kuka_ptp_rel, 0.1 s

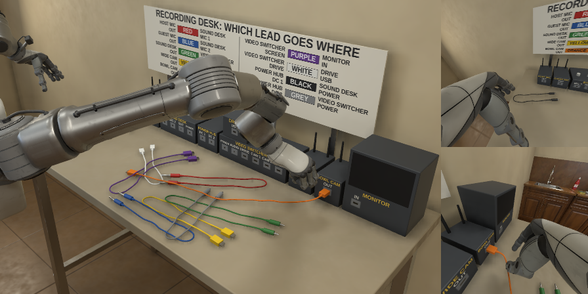R joints 101 67 -123 79 -111 61 -39, 725 -493 964, 44 1 -90, 3 -100 0, 14, tips 15 29 134, 17 72 135, 7 46 79, -11 44 71. L joints 64 118 -63 123 -100 47 -96, 500 437 1094, 27 -33 -91, -77 -64 0, 104, tips 9 10 133, 25 -112 135, 6 -113 135, -11 -113 131. Torso joints 700. Base. Camera -210 -1039 1609, 65 60 -45, 68 -73 0

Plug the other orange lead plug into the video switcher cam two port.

R: PTP_REL {A1 1.36, A2 1.03, A3 -0.50, A4 3.49, A5 -1.01, A6 0.78, A7 1.24}
L: PTP_REL {A1 0.06, A2 -0.01, A3 0.07, A4 -0.04, A5 0.12, A6 0.12, A7 -0.09}
SET_torso({t1 -0.8})
